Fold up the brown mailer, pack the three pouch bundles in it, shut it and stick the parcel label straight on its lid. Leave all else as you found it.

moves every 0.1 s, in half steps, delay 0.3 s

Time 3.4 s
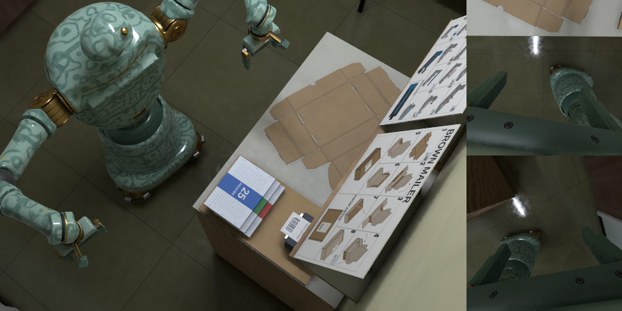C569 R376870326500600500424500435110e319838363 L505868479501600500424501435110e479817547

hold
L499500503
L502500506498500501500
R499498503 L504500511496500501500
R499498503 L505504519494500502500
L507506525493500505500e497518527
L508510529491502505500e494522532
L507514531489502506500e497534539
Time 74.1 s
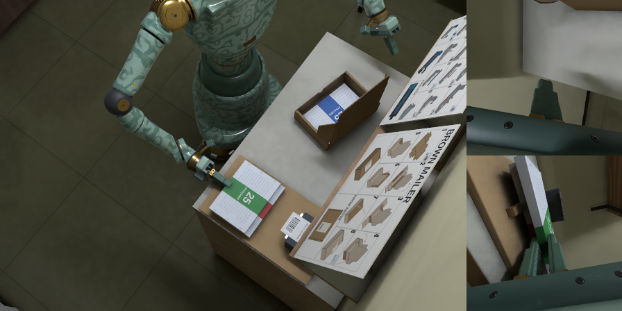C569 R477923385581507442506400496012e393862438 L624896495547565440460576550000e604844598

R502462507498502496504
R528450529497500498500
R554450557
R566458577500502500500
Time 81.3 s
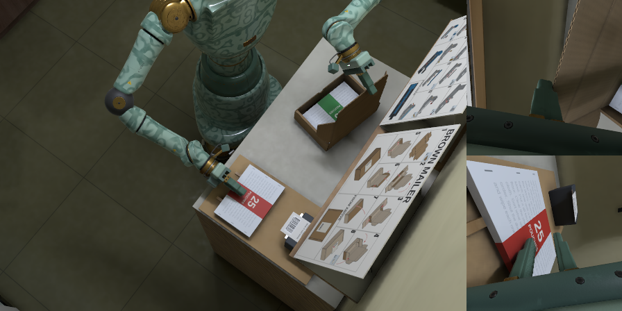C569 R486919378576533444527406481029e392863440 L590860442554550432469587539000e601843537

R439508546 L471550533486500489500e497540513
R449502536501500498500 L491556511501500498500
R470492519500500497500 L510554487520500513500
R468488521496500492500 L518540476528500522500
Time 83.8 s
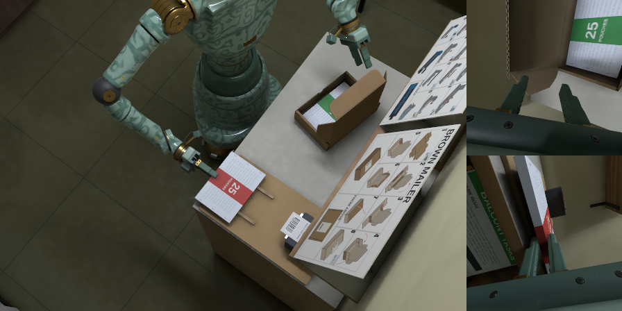C569 R464925395580510441508400495012e382863448 L594877474539569439467572561062e609845570

R499480502498500496500 L581502442502518494500
R501464506498500496500 L553506429
R522450524497500498497 L524504450
R544444547500500500497e491468493
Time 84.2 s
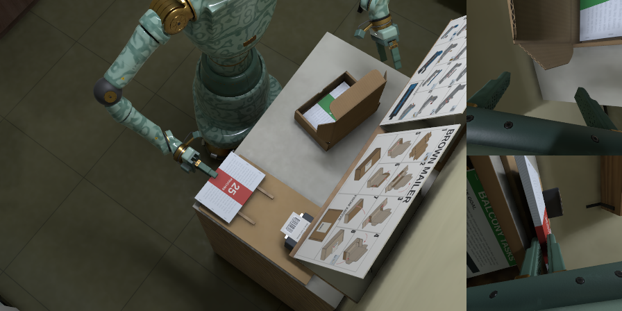C569 R464925395581505441505400497010e382864449 L619878471531570435485571569100e608843577

R559446561502500501497
R566452565500502500497
R576468572502508501497
R582482577502510501497
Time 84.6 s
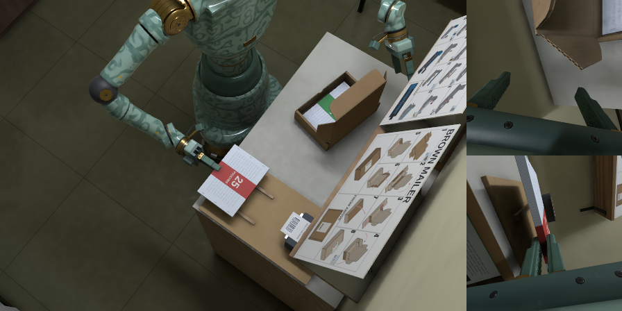C569 R469916400581505441504400497010e380859448 L624879463530570435487570570100e609845571

R585486579502512501497
R587486581500512503497e555594517 L500500500
R587486581500512503497e570600524
R585486579502510501497e581600536
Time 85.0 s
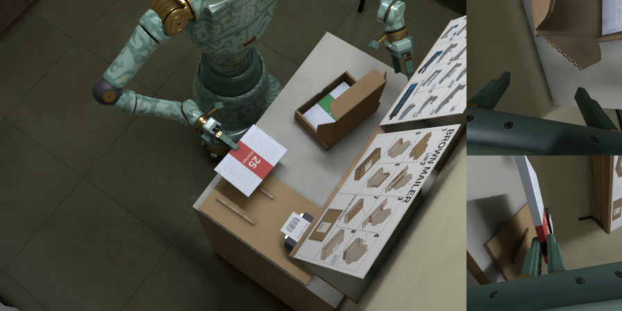C569 R488909417576507435505400495010e385870450 L623879463530570435487571570100e609845571

R587488581502510501497e594600548
R587488581502512501497e604594558
R588488579502510501497e611580566
R592488577502506501497e614562569
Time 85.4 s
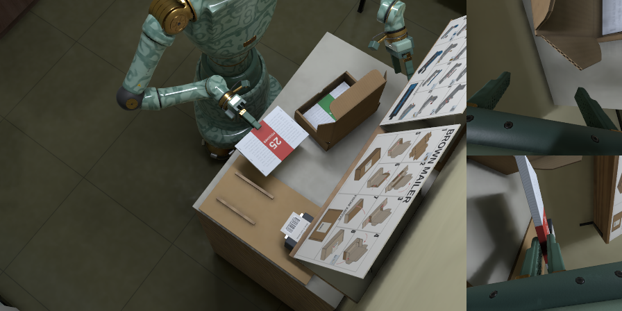C569 R507906435569510428507401493010e403893458 L623879463530570435487571570100e609845571

R592492574503502502497e613544563
R595492574506500502497e613530560
R597492571508498503497e611518559
R601494569506498505497e608506559
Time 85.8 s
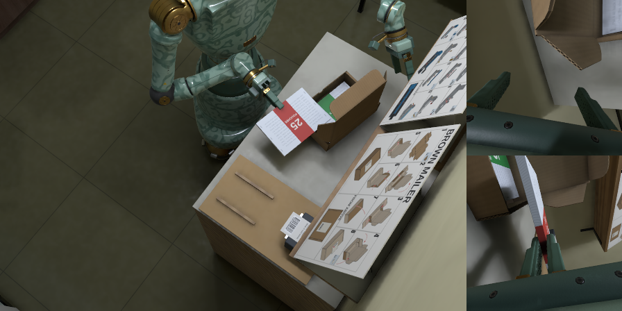C569 R527904452563513424509401490010e428907473 L623879463530570435487571570100e609845571

R599498549508498506497e604494548
R593500527511498509497e596484537
R557500512508498506497e556486519
R518498504503498500497e519494505
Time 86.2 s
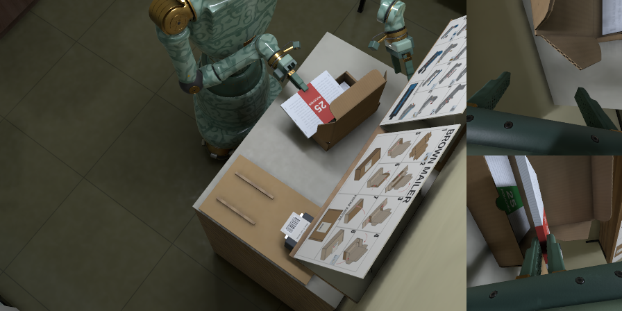C569 R549903467562519424513402485010e452909485 L623879463530570435487571570100e609845571

R497500500501498498497e500500497
Re500500497 L497498500
hold
R500502497
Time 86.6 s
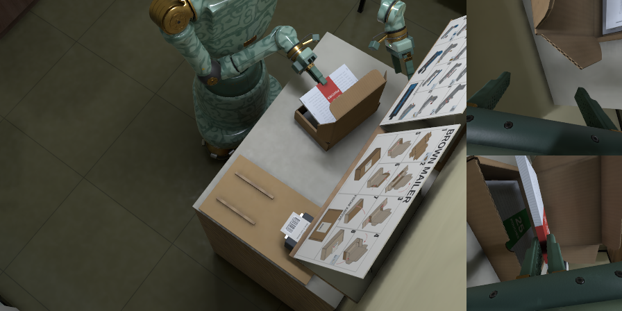C569 R559904469562525425516403481010e459907488 L624879463530570435487571570100e609845571

R506512492497500498500
R513522487498498499500
R516522482506498505500
R517518478514500511500
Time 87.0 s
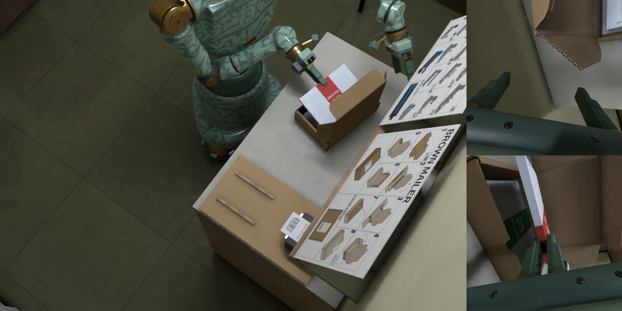C569 R559904469562525426516403480010e459907487 L623879463530570435487571570100e609845571

R514520483513500510500
R509522489508500506512
R506512492511500509500
R504500495516500512500e516494502
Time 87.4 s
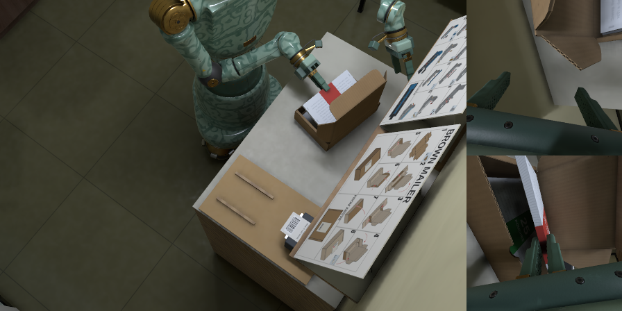C569 R563909464561533428521406474010e461906486 L623879463530570435487571570100e609845571

R501496498513500510500e514492488
R500498500e510492475
R498500503505500504508e508492476
R493496505514500511500
